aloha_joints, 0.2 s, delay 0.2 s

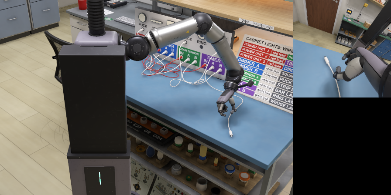R joints 157 64 -69 82 148 67 11, 5 -564 915, -40 -22 -89, -48 88 0, 16, tips 14 20 91, 14 59 92, 5 37 63, -8 34 56. Torso joints 837. Base. Camera -1279 -173 1796, 85 -2 -52, -2 -100 1
[2.742, 1.109, -1.205, 1.427, 2.575, 1.171, 0.189, 0.20, 0.014, 0.020, 0.091, 0.014, 0.059, 0.092, 0.005, 0.037, 0.063, -0.008, 0.034, 0.056, 0.837, 0.000, 0.000, 0.000]

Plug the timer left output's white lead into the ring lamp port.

[2.741, 1.181, -1.251, 1.390, 2.602, 1.136, 0.184, 0.20, 0.014, 0.020, 0.091, 0.014, 0.059, 0.092, 0.005, 0.037, 0.063, -0.008, 0.034, 0.055, 0.837, 0.000, 0.000, 0.000]
